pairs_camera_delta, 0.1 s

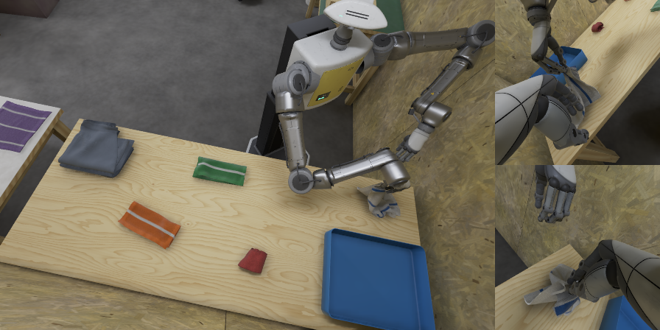R 633 96 1057, -8 42 91, 99 -8 13, 0, tips 17 42 135, 26 55 136, 6 56 135, -11 51 131. L 734 -60 1135, -8 42 91, 48 -78 40, 35, tips 14 -25 134, 25 -76 135, 6 -76 135, -11 -77 131. Base. Camera 1150, 8 -42 -90

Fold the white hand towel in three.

R: position x=-2 y=-3 z=-9 rotation rx=-0.3 ry=+0.7 rz=+0.2 thumb thumb_x=+7 thumb_y=+46 thumb_z=-28 index index_x=-9 index_y=-28 index_z=-15 middle middle_x=-1 middle_y=-13 middle_z=-7 ring ring_x=+0 ring_y=+0 ring_z=+1 | L: position x=+0 y=+0 z=+0 grip=-1 thumb thumb_x=-1 thumb_y=+0 thumb_z=+0 | base forward=+0 left=+0 turn_left=+0.0
